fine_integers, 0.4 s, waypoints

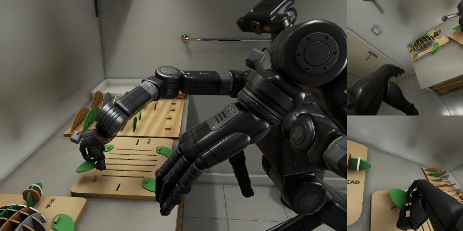R 638 -12 866, 1 -2 -100, 66 -75 3, 28, tips 16 18 107, 16 78 108, 6 44 65, -10 41 58, -22 41 52. L 378 473 1109, 0 0 -100, -100 0 0, 96, tips 15 12 123, 21 -106 124, 4 -106 125, -13 -107 122, -28 -104 102. Base. Camera 454 799 1362, -9 -92 -38, -100 10 -1
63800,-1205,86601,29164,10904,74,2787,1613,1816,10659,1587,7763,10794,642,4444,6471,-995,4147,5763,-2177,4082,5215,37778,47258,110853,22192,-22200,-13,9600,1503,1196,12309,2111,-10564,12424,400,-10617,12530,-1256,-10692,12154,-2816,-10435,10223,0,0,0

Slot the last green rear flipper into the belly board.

64661,529,83510,29261,10535,189,1267,1586,2146,10544,1693,7269,10710,643,4452,6473,-1044,4101,5825,-2105,4000,5261,37787,47167,110897,22198,-22208,-4,9600,1502,1196,12309,2111,-10564,12424,400,-10617,12530,-1256,-10692,12154,-2816,-10435,10223,-6,-5,-1
